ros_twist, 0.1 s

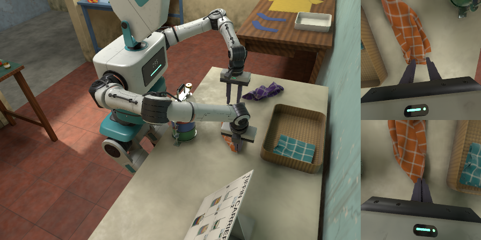R 556 -85 27, 1 28 -96, 100 -3 0, 2. L 472 143 89, 2 0 -100, -100 3 -2, 36. Base. Camera 661 -837 855, -33 67 -66, 92 39 -6

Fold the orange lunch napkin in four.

right_twist: {linear: {x: 0.000, y: 0.000, z: 0.000}, angular: {x: 0.00, y: 0.00, z: 0.00}}
right_gripper: {position: 0.000}
left_twist: {linear: {x: -0.039, y: -0.017, z: -0.023}, angular: {x: 0.00, y: -0.01, z: -0.70}}
left_gripper: {position: 0.036}
cmd_vel: {linear: {x: 0.000, y: 0.000}, angular: {z: 0.00}}
